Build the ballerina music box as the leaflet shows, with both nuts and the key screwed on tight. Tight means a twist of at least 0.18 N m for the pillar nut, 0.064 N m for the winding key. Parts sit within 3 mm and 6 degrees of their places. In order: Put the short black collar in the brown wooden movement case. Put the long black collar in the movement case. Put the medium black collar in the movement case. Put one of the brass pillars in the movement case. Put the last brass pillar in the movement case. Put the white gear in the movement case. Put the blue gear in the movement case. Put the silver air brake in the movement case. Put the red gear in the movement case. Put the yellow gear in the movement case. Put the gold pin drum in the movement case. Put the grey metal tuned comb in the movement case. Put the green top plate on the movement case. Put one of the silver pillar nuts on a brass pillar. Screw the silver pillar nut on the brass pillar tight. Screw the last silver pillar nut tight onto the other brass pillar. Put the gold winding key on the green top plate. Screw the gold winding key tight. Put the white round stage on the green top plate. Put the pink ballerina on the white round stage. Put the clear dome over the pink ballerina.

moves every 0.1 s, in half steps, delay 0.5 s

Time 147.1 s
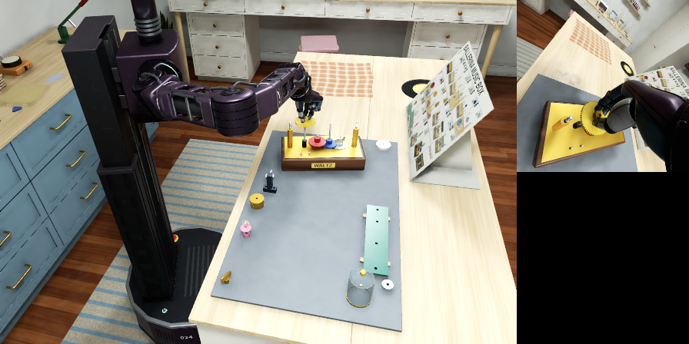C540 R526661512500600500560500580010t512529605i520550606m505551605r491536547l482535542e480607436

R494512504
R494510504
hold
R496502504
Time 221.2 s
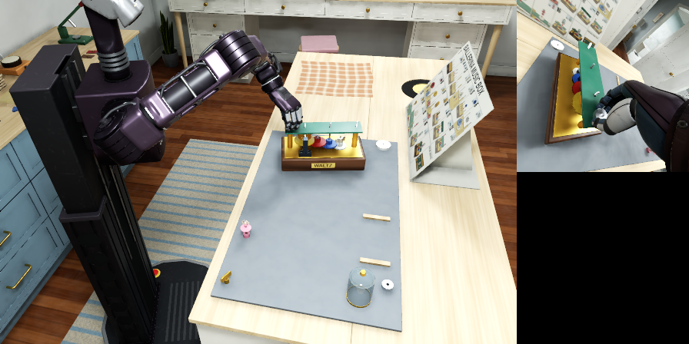C540 R516666513500600500580500440017t514526605i518555605m503557606r489550602l477552592e479592470

R494502504500396500500t498496500i499501500l500506500
R494502504502396500500
R494502502502396500500i499499500e507522410
R494500502502404500500t500501500
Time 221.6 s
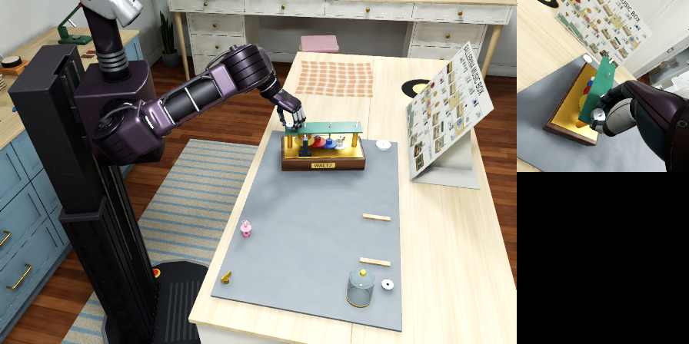C540 R515666512500600500600500496028t514521605i519560606m503562606r489555602l476557592e485594454

R496500502502410500500
R496500504502416498500
R496500504504416498500e520598449
R496502502502418500500e522622468
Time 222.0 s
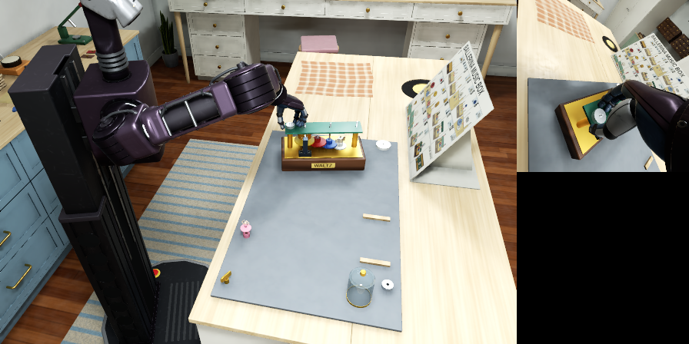C540 R515666512499600499578501563032t512517605i518561606m503562606r489562602l477563592e488597438

R498504496500410500500
R496502500502410500500
R494502504502438500500
hold
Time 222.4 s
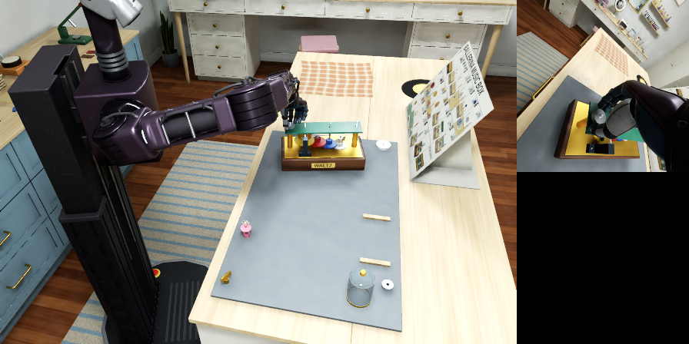C540 R515666513500600499527501596032t513518605i518561606m503562606r489562602l476563592e490606430

R496500502500496498500
hold
R498502502500500500500
hold
